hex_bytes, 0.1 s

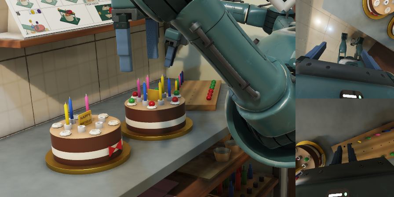R 55 282 1467, -29 95 11, 38 1 93, 18. L -22 139 787, 0 100 0, 39 0 92, 110. Base. Camera 427, -2 27 96, 100 6 0

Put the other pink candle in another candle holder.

7F09198567E381D810D72800800800800800800000800800800
